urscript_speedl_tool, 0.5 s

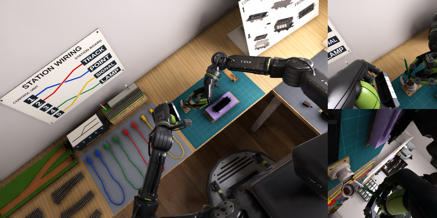R -44 951 357, -93 8 -36, 37 29 -88, 2, tips 15 39 124, 24 56 125, 6 55 126, -10 43 56, -22 42 51. L -113 930 310, 23 93 27, 39 17 -91, 57, tips 15 3 124, 15 -93 127, 7 -45 63, -10 -43 56, -22 -42 51. Base. Camera 1825, -15 93 33, 99 16 0

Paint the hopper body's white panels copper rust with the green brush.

speedl(in_tool([0.041, -0.001, -0.004, 0.00, -0.01, -0.02]), a=5) # right
rq_move(255) # right
set_thumb([0.000, 0.000, 0.000]) # right
set_index([0.000, 0.000, 0.000]) # right
set_middle([0.000, 0.000, 0.000]) # right
set_ring([0.000, 0.000, 0.000]) # right
set_little([0.000, 0.000, 0.000]) # right
speedl(in_tool([0.000, 0.000, 0.000, 0.00, 0.00, 0.00]), a=5) # left
rq_move(141) # left
set_thumb([0.000, 0.000, 0.000]) # left
set_index([0.000, 0.000, 0.000]) # left
set_middle([0.000, 0.000, 0.000]) # left
set_ring([0.000, 0.000, 0.000]) # left
set_little([0.000, 0.000, 0.000]) # left
set_base([0.000, 0.000, 0.000])
